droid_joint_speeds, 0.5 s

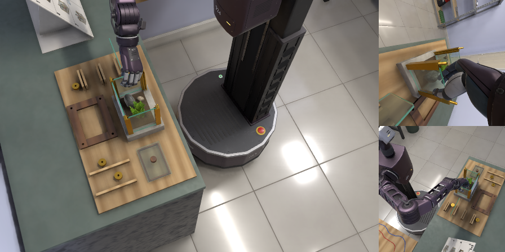R joints 115 29 -117 110 90 -32 -21, 497 25 1000, 47 -5 -88, -7 99 -10, 22, tips 13 22 105, 18 57 106, 4 56 105, -11 57 102, -23 59 92. Torso joints 633. Base. Camera 690 669 2066, -23 -34 -91, -85 52 2

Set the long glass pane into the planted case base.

[0.06, 0.02, 0.19, -0.23, 0.39, -0.19, -0.16, 0.73, 0.000, 0.000, 0.000, 0.000, 0.000, 0.000, 0.000, 0.000, 0.000, 0.000, 0.000, 0.000, 0.000, 0.000, 0.000, 0.000, 0.000, 0.000, 0.000]
